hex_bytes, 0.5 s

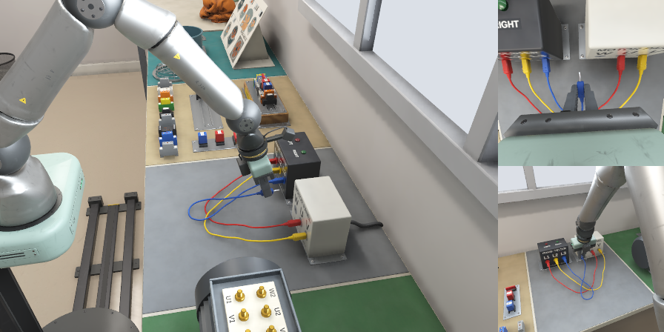R 45 663 793, 25 97 6, 24 0 -97, 12. Base. Camera 753, 0 60 80, 100 0 0

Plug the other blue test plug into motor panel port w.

8449ED96F7D080A88DFFF800800800
